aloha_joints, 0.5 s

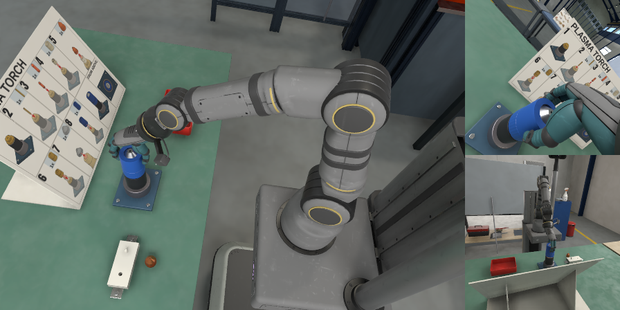R joints 16 5 3 120 11 19 -17, 489 -71 147, -1 -1 -100, 100 -9 0, 45, tips 13 11 105, 17 69 105, 3 68 105. Torso joints 565. Base. Camera 304 345 815, -5 -57 -82, -99 -9 12
[0.272, 0.085, 0.056, 2.089, 0.190, 0.336, -0.294, 0.56, 0.013, 0.011, 0.105, 0.017, 0.069, 0.105, 0.003, 0.068, 0.105, 0.565, 0.000, 0.000, 0.000]

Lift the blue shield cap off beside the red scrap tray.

[0.822, 0.406, 0.500, 1.717, 0.533, 0.961, -1.609, 0.38, 0.012, 0.029, 0.102, 0.017, 0.055, 0.103, 0.003, 0.059, 0.103, 0.565, 0.000, 0.000, 0.000]
